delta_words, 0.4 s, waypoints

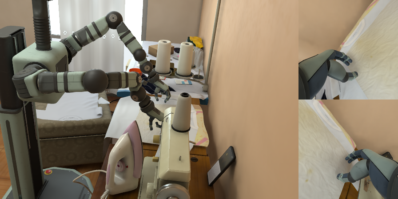R 88 754 1186, 1 100 1, 99 -1 -11, 46, tips 13 10 105, 20 69 105, 6 69 105, -8 34 56. L 115 754 1482, 0 100 0, -99 0 12, 30, tips 13 -18 104, 20 -60 106, 5 -61 105, -9 -34 56. Camera 811, 3 45 89, 100 -6 0

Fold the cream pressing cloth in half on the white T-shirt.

R left 1 down 1 near 3 tipaway 1 open 1t500499499i500500500m501500499r500500501 L right 0 open 1t500501500i500500500m500500500r500500500
